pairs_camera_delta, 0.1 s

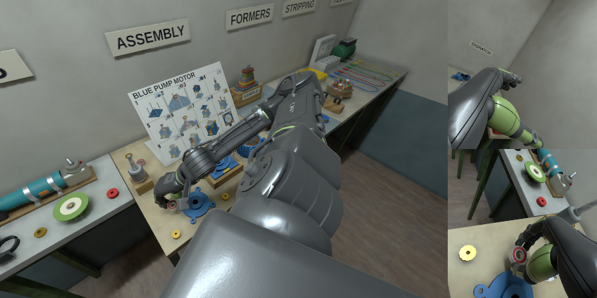R -162 174 617, 0 71 70, -99 -10 10, 27, tips 15 25 124, 24 67 126, 6 67 125, -10 42 56, -22 42 51. L -516 160 -135, -75 -35 56, 66 -29 70, 96, tips 15 12 123, 21 -106 124, 4 -106 125, -13 -107 122, -28 -104 102. Base. Head -65 45. Camera 1428, 0 -70 -71

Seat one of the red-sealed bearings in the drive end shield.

R: position x=+30 y=-53 z=+3 rotation rx=+0.3 ry=+8.0 rz=+8.0 grip=-15 thumb thumb_x=+2 thumb_y=+22 thumb_z=-6 index index_x=-2 index_y=-12 index_z=-3 middle middle_x=+0 middle_y=-10 middle_z=-4 ring ring_x=+0 ring_y=+0 ring_z=+0 little little_x=+0 little_y=+0 little_z=+0 | L: position x=+0 y=+0 z=+0 | base forward=+0 left=+0 turn_left=+0.0
